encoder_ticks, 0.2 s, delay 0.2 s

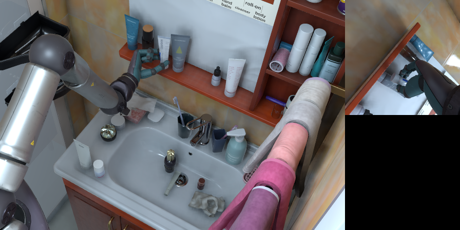R joints -35 66 -9 88 9 -68 -88, 707 284 478, 97 -24 8, 24 97 1, 16, tips 15 31 124, 24 61 126, 7 63 124, -10 43 56, -22 42 51. Torso joints 937. Camera 113 -543 1542, 37 47 -80, 82 -57 4
1651,2804,1942,3053,2153,1279,1049,16,15,31,124,24,61,126,7,63,124,-10,43,56,-22,42,51,937

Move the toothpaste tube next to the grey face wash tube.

1640,2861,1961,2987,2245,1287,1002,2,16,41,122,23,55,124,6,59,123,-10,44,55,-21,41,52,937
